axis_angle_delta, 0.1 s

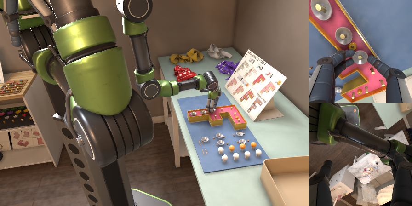R 234 -344 1599, 0 0 -100, 100 0 0, 126, tips 0 -75 146, 12 74 147, -12 74 147. L 327 546 867, -1 -3 -100, 15 99 -3, 29, tips 0 24 145, 12 -22 146, -12 -21 146. Base. Camera 624 -626 1736, -42 71 -56, 89 45 -9

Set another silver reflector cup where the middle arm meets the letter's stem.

right position: 0.0 0.0 0.0; rotation: -0.70 -0.72 -0.02 0.1
left position: 0.0 0.0 -0.3; rotation: 0.35 -0.93 -0.02 0.2; gripper: 3.3; thumb: 0.0 0.2 0.0; index: 0.0 -0.3 0.0; middle: 0.0 -0.3 0.0
base: 0.0 0.0 0.0
